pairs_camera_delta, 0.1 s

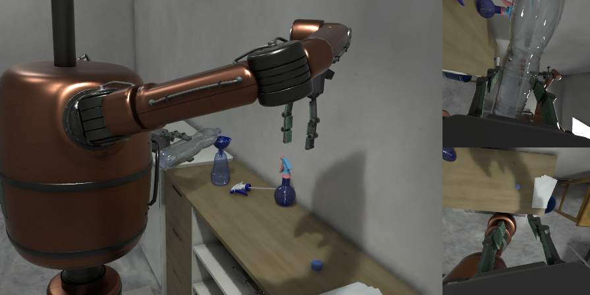R 205 -25 1172, -2 95 31, 69 24 -68, 60. L -132 4 1719, 79 20 -58, -7 -91 -41, 77. Camera 755, 2 -95 -31

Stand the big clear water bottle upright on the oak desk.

R: position x=+0 y=+0 z=-1 | L: position x=+6 y=+5 z=+4 rotation rx=+5.9 ry=+1.5 rz=-4.4 grip=-4
